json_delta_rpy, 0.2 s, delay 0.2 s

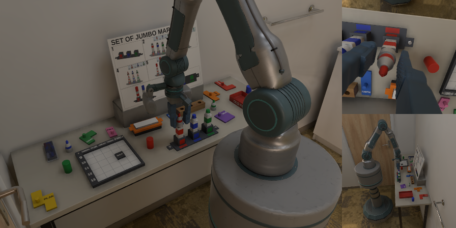R 422 -26 109, 0 0 -100, 39 92 0, 36. Base. Camera -233 610 784, 60 -56 -57, -70 -72 -2

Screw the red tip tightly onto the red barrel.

{"arm": {"position": {"x": -7.1, "y": -2.6, "z": 0.1}, "rotation": {"roll": -0.1, "pitch": -0.1, "yaw": 23.4}}}
